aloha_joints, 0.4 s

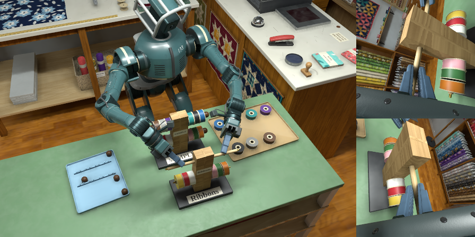R joints 92 37 -62 53 -86 67 -81, 710 -258 217, 61 48 -63, 75 -12 65, 11. L joints 84 2 -58 45 -101 35 -95, 739 -83 213, 66 -70 -28, -34 6 -94, 11. Torso joints 239. Base. Camera 1338 -598 1219, -61 32 -73, 47 88 -1
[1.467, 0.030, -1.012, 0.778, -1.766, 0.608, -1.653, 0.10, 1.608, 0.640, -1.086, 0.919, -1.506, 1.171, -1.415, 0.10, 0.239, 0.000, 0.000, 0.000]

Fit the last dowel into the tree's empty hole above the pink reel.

[1.464, 0.010, -1.001, 0.768, -1.740, 0.607, -1.684, 0.00, 1.600, 0.628, -1.079, 0.923, -1.493, 1.163, -1.418, 0.00, 0.239, 0.000, 0.000, 0.000]
